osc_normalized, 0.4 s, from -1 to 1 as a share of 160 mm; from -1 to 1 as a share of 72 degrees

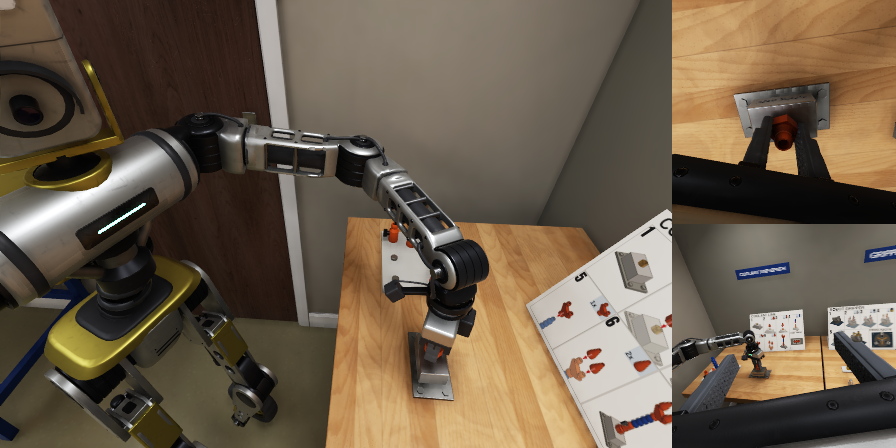R 236 -291 507, 82 56 -10, 57 -82 9, 110. L 548 179 62, 0 0 -100, -4 100 0, 26. Base. Camera 555 -197 624, -36 68 -64, 89 46 -1

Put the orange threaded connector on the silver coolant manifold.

[0.000, 0.000, 0.000, 0.000, 0.000, 0.000, -1.00, -0.001, 0.003, -0.001, -0.002, -0.001, -0.062, 1.00, 0.000, 0.000, 0.000]
